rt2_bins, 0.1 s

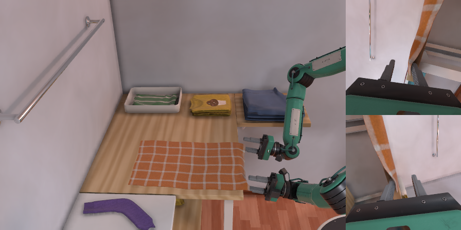R 623 -178 794, 98 -1 19, -19 0 98, 42. L 619 89 794, 98 1 20, 20 -1 -98, 43. Base. Camera 753 1245 1807, 12 -85 -51, -99 -10 -6

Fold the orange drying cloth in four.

0 130 128 129 128 132 128 157 130 128 129 130 132 128 162 128 128 128
